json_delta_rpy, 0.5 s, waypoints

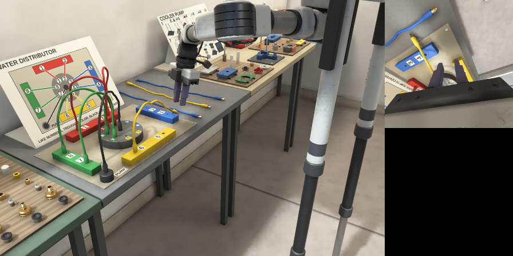R 593 250 110, 5 20 -98, -100 8 -3, 26. Base. Camera -303 1047 641, 64 -61 -47, -70 -72 -2

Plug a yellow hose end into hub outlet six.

{"arm": {"position": {"x": 89.1, "y": -51.1, "z": -31.7}, "rotation": {"roll": -21.5, "pitch": 2.7, "yaw": 25.5}}, "base": {"forward": 0.1, "left": 0.0, "turn_left": 0.0}}
